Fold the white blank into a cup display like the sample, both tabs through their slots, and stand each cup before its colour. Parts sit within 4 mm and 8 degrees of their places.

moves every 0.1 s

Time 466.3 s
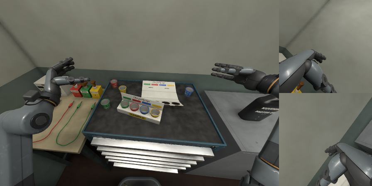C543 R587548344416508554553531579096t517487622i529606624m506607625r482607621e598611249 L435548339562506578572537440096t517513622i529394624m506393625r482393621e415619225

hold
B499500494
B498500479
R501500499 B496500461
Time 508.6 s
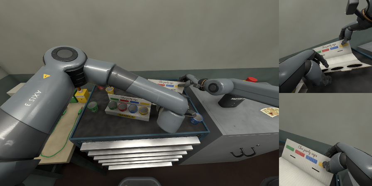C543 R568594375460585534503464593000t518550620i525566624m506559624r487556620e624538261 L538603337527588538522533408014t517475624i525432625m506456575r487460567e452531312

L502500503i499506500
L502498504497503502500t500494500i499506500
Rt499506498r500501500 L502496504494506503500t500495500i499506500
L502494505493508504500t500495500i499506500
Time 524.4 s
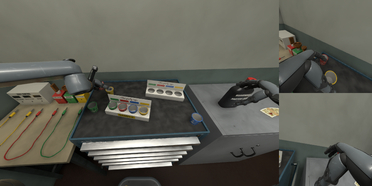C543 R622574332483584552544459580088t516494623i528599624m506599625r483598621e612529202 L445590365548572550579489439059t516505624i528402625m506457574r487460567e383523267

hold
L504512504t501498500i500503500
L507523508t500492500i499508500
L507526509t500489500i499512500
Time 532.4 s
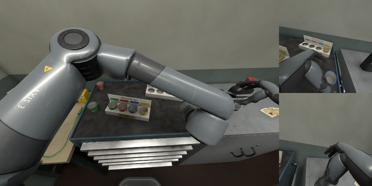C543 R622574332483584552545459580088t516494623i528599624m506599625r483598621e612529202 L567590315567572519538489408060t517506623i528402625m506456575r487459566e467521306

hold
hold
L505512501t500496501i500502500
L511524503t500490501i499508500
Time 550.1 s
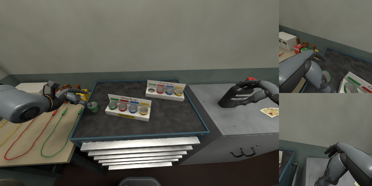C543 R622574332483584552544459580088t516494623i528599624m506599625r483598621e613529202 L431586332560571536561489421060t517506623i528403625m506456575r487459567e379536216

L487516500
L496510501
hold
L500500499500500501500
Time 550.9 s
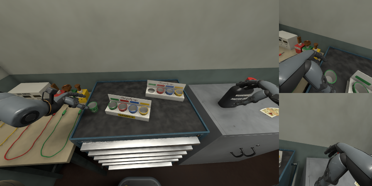C543 R622574332483584552544459580088t516494623i528599624m506599625r483598621e612529202 L428592333559572536561489421054t517502624i528406625m506456575r487459567e379534218

L508525508t500488500i499511500
L507522505t500487500i499511500
L505514503t500488500i499511500
L503507501t500499500i500501500
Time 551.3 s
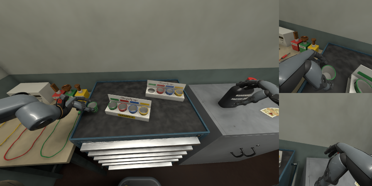C543 R622574332483584552544459580088t516494623i528599624m506599625r483598621e612529202 L431601335560572536560489421031t517486624i527420625m506456575r487459567e377532226

Lt500496500i500504500m500500498r500500498
Lt500496499i500504499m500500497r500500497
hold
Lt500495499i499505499m500500497r500500497
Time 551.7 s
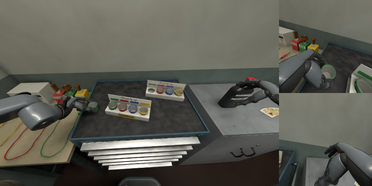C543 R622574332483584552544459580088t516494623i528599624m506599625r483598621e612529202 L431602335560572536561489421027t517484623i526423625m506456572r487459564e377532227

Lm500500497r500500497
L500500500m500500497
L500498500i500505500m500500497r500499498
L501489500t501495500r500499498
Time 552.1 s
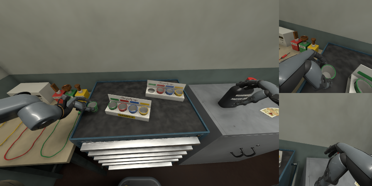C543 R622574332483584552544459580088t516494623i528599624m506599625r483598621e612529202 L431601335560572536561489421026t516483623i526424625m506456568r487459561e377532227

L503478501e501504490
L507466502e502505492
L513459504500499500500e500502497
L521458507500498500500t501495500i500505499e498498510
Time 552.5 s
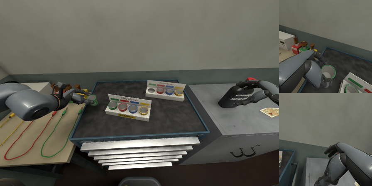C543 R622574332483584552544459580088t516494623i528599624m506599625r483598621e613529202 L435586337559572537562490422025t517482623i526425625m506456567r487458560e377534224

L529460510500497500500
L536465512500497500500
L542471513500496500500
L546479514500496500500
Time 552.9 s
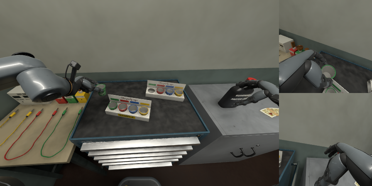C543 R622574332483584552544459580088t516494623i528599624m506599625r483598621e613529202 L451572342557572540566489425024t517482624i526425625m506456567r487458560e377527239

L547484515500496500500
L548489516500495500500
L549494517501495500500e532471561
L550498517501496500500e539474557
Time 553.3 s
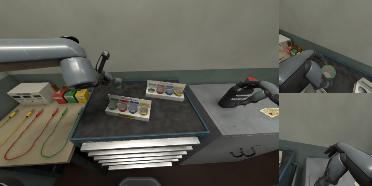C543 R622574332483584552544459580088t516494623i528599624m506599625r483598621e613529202 L472568349554572544571489430024t517481624i526426625m506456567r487458560e386515266

L550501516500496500500
L550505516500495500500
L549508517501495500500
L548511517501496500500
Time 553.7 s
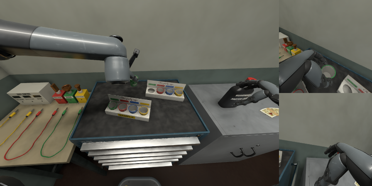C543 R622574332483584552545459580088t516494623i528599624m506599625r483598621e612529202 L493570356551572548575489435024t517481624i526426625m506456567r487458560e406509288

L546515517500496500500e552501534
L544519518500497500500e552505529
L542522518501497500500
L536526517
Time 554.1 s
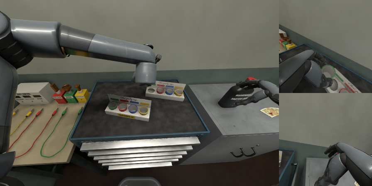C543 R622574332483584552545459580088t516494623i528599624m506599625r483598621e612529202 L512579364548572550579490439024t517481624i526426624m506456567r487458560e428511302

L528528515500499500500
L517525512
L507519508
L501510504
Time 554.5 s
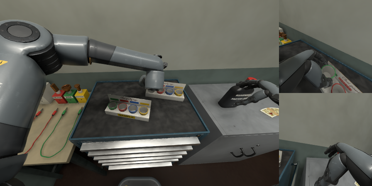C543 R622574332483584552545459580088t516494623i528599624m506599625r483598621e612529202 L519589369548572550579489440024t517481624i526426624m506456567r487458560e439518307

L499503501
hold
hold
L501502502
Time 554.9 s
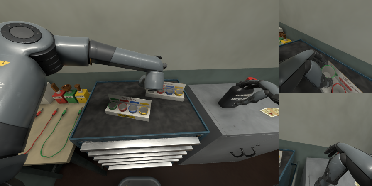C543 R622574332483584552544459580088t516494623i528599624m506599625r483598621e612529202 L519589369548572550579489440024t517481624i526426624m506456567r487458560e439518307

L501505504
L500510503
L500515502
L500518501
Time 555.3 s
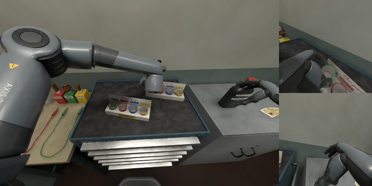C543 R622574332483584552544459580088t516494623i528599624m506599625r483598621e612529202 L519594371548572550579489440024t517481624i526426624m506456567r487458560e441521309

L499519500
L500516499
L500512500t500495499i500505500
L500506500
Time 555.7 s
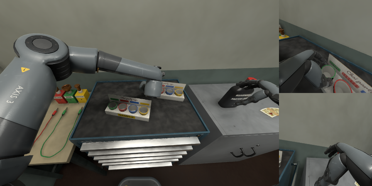C543 R622574332483584552544459580088t516494623i528599624m506599625r483598621e612529202 L519601371548572550579489440023t517481623i526426625m506456567r487458560e442524310

hold
hold
L500501499t501497500i500504500
L500502499t500499500i500501500
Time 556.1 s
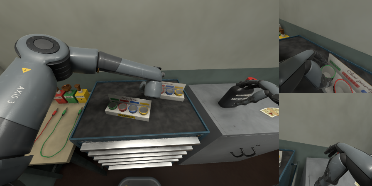C543 R622574332483584552544459580088t516494623i528599624m506599625r483598621e612529202 L519601370548572550579489440024t516481623i526426625m506456567r487458560e442524310

Lt500501500i500499500
L500501500t500501500i500498500
Lt500502500i500498500
L499500499t500503500i500498500
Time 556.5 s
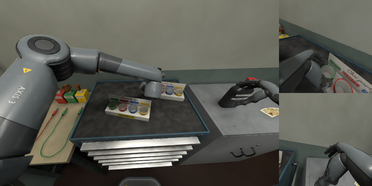C543 R622574332483584552544459580088t516494623i528599624m506599625r483598621e612529202 L519601370548572550579489440027t516483623i526423625m506456567r487458560e443525310

L496498496t500506500i500495500m500500501r500500501
L494496494m500500504r500501504
L495497496m500500505r500501505
Lt501502500m500500505r500501505
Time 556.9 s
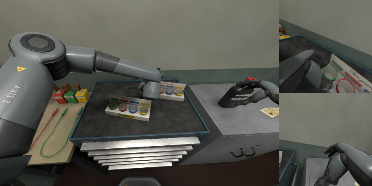C543 R622574332483584552544459580088t516494623i528599624m506599625r483598621e612529202 L518600369548572550579489440034t516488623i527419625m506456572r487459564e441523310

Lm500500504
L500500500r500500502
L499499499t500502500i500498500
L495492496t500508500i501492500r500500501
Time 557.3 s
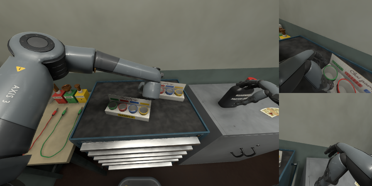C543 R622574332483584552545459580088t516494623i528599624m506599625r483598621e612529202 L517600368548572550579489440036t517489623i527418625m506456575r487460566e440523309

L489483492t500513500i501487500
L480476489t500515500i501486500
L474471488
L470469489
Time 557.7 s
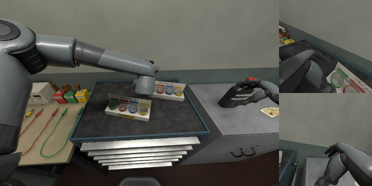C543 R622574332483584552544459580088t516494623i528599624m506599625r483598621e612529202 L508589364548572550579489440059t517505623i528403625m506456575r487460567e431517305

L467469490e464479478
L465469492
L465470492
L468473493
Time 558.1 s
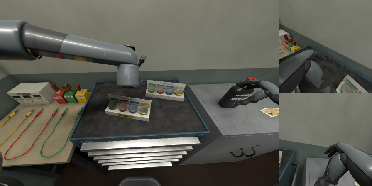C543 R622574332483584552544459580088t516494623i528599624m506599625r483598621e612529202 L493576360548572550579489440060t517506623i528402625m506456575r487460567e415509295

L471476495
L478482496
L486487498
L494494499
